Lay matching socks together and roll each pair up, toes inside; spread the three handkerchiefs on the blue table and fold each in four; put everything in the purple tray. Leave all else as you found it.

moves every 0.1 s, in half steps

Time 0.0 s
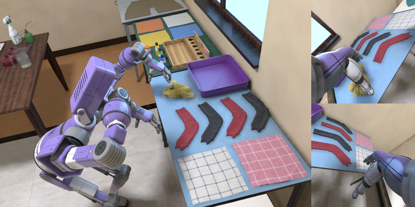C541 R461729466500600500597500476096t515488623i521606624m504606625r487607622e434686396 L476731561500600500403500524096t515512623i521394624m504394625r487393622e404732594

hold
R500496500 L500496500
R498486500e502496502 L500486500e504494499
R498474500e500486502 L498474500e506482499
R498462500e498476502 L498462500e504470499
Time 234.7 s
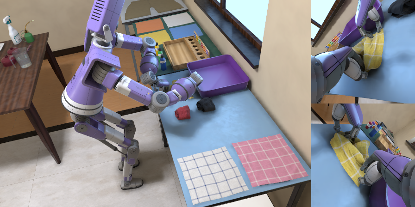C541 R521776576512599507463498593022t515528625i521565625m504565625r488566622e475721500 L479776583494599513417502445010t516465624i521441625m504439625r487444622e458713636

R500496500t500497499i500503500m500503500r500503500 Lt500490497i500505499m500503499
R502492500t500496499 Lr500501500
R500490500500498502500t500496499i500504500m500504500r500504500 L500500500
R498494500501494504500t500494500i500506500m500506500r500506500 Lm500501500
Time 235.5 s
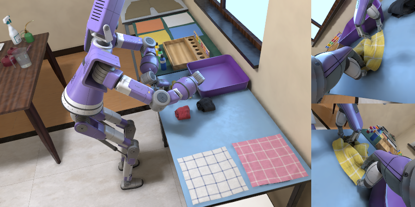C541 R519774576506599509457495590038t515520624i521573625m504573625r488574622e476721502 L479776583494599513417502445002t515459622i521443624m504442625r487445622e458713636

R496500501501494504500 Lt501495499
R498502500499496504500 Lr500501500
R500504500 Li500505499m500502499r500501500
Lt501494498m500503499r500502500
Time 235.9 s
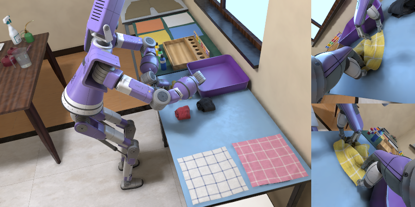C541 R518775576503600508455494589038t515520624i521573625m504573625r488574622e477720504 L479776583494599513417502445001t515459623i521443625m504442625r487446622e458713636

R500504498
Li500506498
hold
R500500500 Lt501493498
hold
R500502500
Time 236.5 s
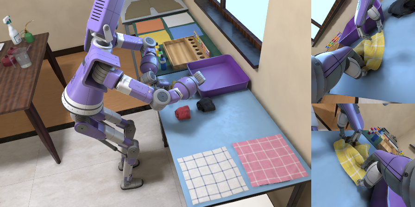C541 R518775576504600508455494589038t515520624i521573625m504573625r488574622e477720504 L479776583494599513417502445001t516459623i521443625m504443625r487447622e458713636

R500506500 Li499506498r500501500
R500508502
R500508502 Lm500503499
hold
R500506500t500501500
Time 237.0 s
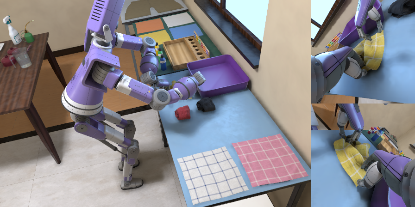C541 R518776576504600508455494589038t515520624i521573625m504573625r488574622e477721504 L479776583494599513417502445000t516459623i521443625m504444625r487448622e458713636

R500504500r500496500
Rt500507499i500497499m500498499r500494500
Rt501514498i500493499m500496499 Lt500492497
Rt501517497i500491499m500495499
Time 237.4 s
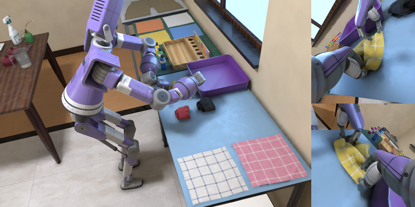C541 R518776576504600508455495589026t515529623i521569624m504570624r488568622e477721504 L479776583494599513417502445000t516459623i521443625m504444625r487448622e458713636

Rt501514497i500493499m500496499
R500502500t501509498i500494499m500495500r500497500
R500502500t499489503i500504501m500500501r500501500
R500504500i500505502
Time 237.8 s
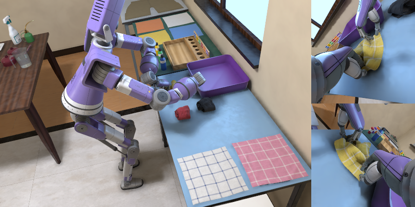C541 R518776576503600508455494589015t516535622i521565624m504567625r488567622e477721504 L479776583494599513417502445000t516459623i521443625m504444625r487448622e458713636

R500500500 L500500500
Rt499490502
Rt500491502
Rt500491502
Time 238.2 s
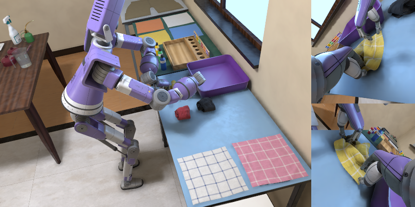C541 R518776576504600508455494589026t514527624i521569626m504568625r488569622e477721504 L479776583494599513417502445000t515459623i521443625m504444625r487448622e458713636

hold
Rt501493501
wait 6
Rt501496500
hold
Rt502497500
hold
Rt502498501
hold
hold
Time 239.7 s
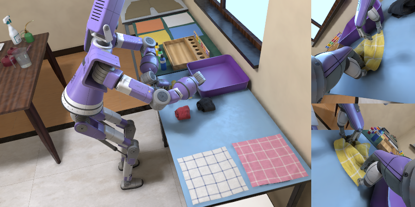C541 R519776576504600508455494589029t515524624i521568626m504568625r488569622e477721504 L479776583494599513417502445000t515459623i521443625m504444625r487448622e458713636

R500498498500496500500t502498501
R500490498500490500500m500501500r500501500
R500486500500482500500
R500484500498476500500t499499500i500503500m500503501r500503500
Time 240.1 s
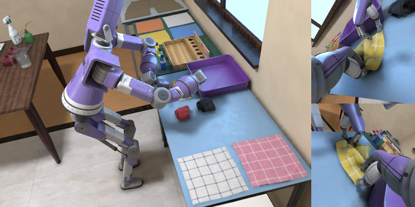C541 R518774576503600508449495586032t517522625i521568626m504569625r488569622e478720506 L479776583494599513417502445000t515459623i521443625m504444625r487448622e458713636

R496490499498470500500t499500499m500503500
R495494497498468500500i500502500m500502500
R491498497498468500500t499497500i500504500m500504500r500504500
R491498495498470498500t499498500i500502500m500502500r500502500
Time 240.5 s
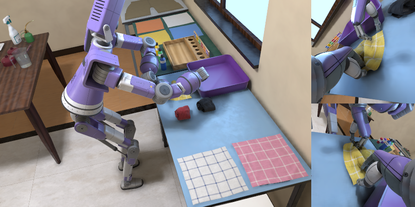C541 R517773576502600508432496573035t516522624i521572626m504572625r488572622e480717511 L479776583494599513417502445000t515459623i521443625m504444625r487448622e458713636

R487500494498470498500t499494500i500506500m500506500r500506500
R486500492498468500500t500499500i500501500m500501500r500501499
R487498494498468500500t500494500i500506500m500506500r500506499
R487500494496470501500t500499500i500501500m500501500r500501500
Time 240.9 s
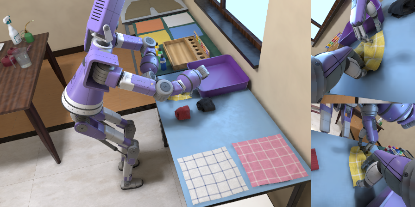C541 R514772574501600507416497554046t515516625i521577626m504577625r488578621e481715515 L479776583494599513417502445000t515459623i521443625m504444625r487448622e458713636

R487500494496468499500t500493500i500507500m500507500r500507500
R487500494498468498500t500499500i500501500m500501500r500501500
R489500494498468500500t500494500i500506500m500506500r500506500
R491500495498468500500t500495500i500505500m500505500r500505500
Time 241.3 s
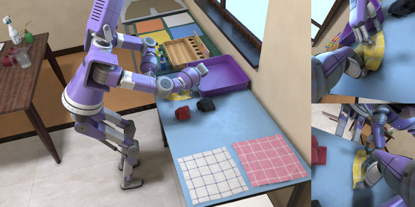C541 R512772573499600505406498533055t515512625i521582626m504582625r488582622e482713520 L479776583494599513417502445000t515459623i521443625m504444625r487448622e458713636

R493500497498470500500
R496502499498474500500
R498512500498484500500
R500520500
